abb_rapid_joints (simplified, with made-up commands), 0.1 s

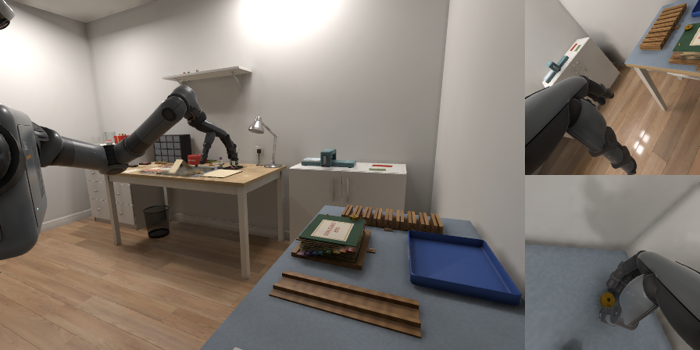R joints -35 53 51 68 30 -69 56, 51 -891 22, 0 1 -100, -30 -95 -1, 34, tips 17 22 123, 26 72 124, 6 72 124, -13 40 67. L joints 52 49 -30 116 47 -99 54, 598 154 233, 0 0 -100, -100 0 0, 96, tips 17 13 122, 29 -106 123, 6 -107 125, -18 -107 121. Torso joints 573. Base. Camera 198 -681 348, 56 81 -19, 82 -57 -3
T_ROB_R: MoveAbsJ [-35.2,53.3,51.5,68.2,30.4,-68.7,55.8], v10, fine, tool0;
T_ROB_R: g_MoveTo 33.6;
T_ROB_R: Set_thumb [16.7,21.6,123.4];
T_ROB_R: Set_index [25.8,71.6,124.2];
T_ROB_R: Set_middle [5.6,71.9,124.2];
T_ROB_R: Set_ring [-13.1,40.3,66.6];
T_ROB_L: MoveAbsJ [52.2,49.4,-30.2,116.5,47.3,-99.4,53.9], v10, fine, tool0;
T_ROB_L: g_MoveTo 96.0;
T_ROB_L: Set_thumb [16.9,12.6,122.0];
T_ROB_L: Set_index [29.1,-106.0,123.5];
T_ROB_L: Set_middle [5.6,-106.9,124.6];
T_ROB_L: Set_ring [-18.0,-107.0,121.0];
Set_torso [573.3];
Set_base [0.0,0.0,0.0];

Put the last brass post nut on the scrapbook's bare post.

T_ROB_R: MoveAbsJ [-35.1,53.3,51.3,68.0,30.3,-68.5,55.8], v20, fine, tool0;
T_ROB_R: Set_thumb [16.7,21.5,123.4];
T_ROB_R: Set_index [26.1,71.4,124.2];
T_ROB_R: Set_middle [5.6,71.8,124.3];
T_ROB_R: Set_ring [-13.3,40.7,66.2];
